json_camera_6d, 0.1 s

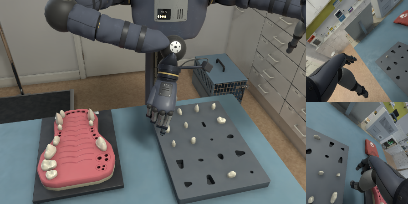R 32 68 821, -11 76 64, -17 63 -76, 23, tips 15 20 124, 15 74 125, 6 43 74, -10 40 66, -22 39 60. L 375 -105 713, -2 78 63, -8 -63 77, 96, tips 15 12 123, 21 -106 124, 4 -106 125, -13 -107 122, -28 -104 102. Base. Camera 682, 2 -78 -63
{"right": {"position": [0.032, 0.068, 0.821], "rotation": [0.980, 0.190, -0.059, -0.167, 0.625, -0.762], "gripper": 0.023, "thumb": [0.015, 0.020, 0.124], "index": [0.015, 0.074, 0.125], "middle": [0.006, 0.043, 0.074], "ring": [-0.010, 0.040, 0.066], "little": [-0.022, 0.039, 0.060]}, "left": {"position": [0.375, -0.105, 0.713], "rotation": [-0.996, 0.037, -0.078, -0.083, -0.628, 0.774], "gripper": 0.096, "thumb": [0.015, 0.012, 0.123], "index": [0.021, -0.106, 0.124], "middle": [0.004, -0.106, 0.125], "ring": [-0.013, -0.107, 0.122], "little": [-0.028, -0.104, 0.102]}, "base": [0.000, 0.000, 0.000]}

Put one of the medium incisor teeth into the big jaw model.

{"right": {"position": [0.084, 0.070, 0.834], "rotation": [0.995, -0.001, 0.097, 0.076, 0.628, -0.775], "gripper": 0.023, "thumb": [0.015, 0.021, 0.124], "index": [0.015, 0.073, 0.125], "middle": [0.006, 0.043, 0.074], "ring": [-0.010, 0.040, 0.066], "little": [-0.022, 0.039, 0.059]}, "left": {"position": [0.375, -0.106, 0.713], "rotation": [-0.996, 0.036, -0.078, -0.083, -0.627, 0.774], "gripper": 0.096, "thumb": [0.015, 0.012, 0.123], "index": [0.021, -0.106, 0.124], "middle": [0.004, -0.106, 0.125], "ring": [-0.013, -0.107, 0.122], "little": [-0.028, -0.104, 0.102]}, "base": [0.000, 0.000, 0.000]}
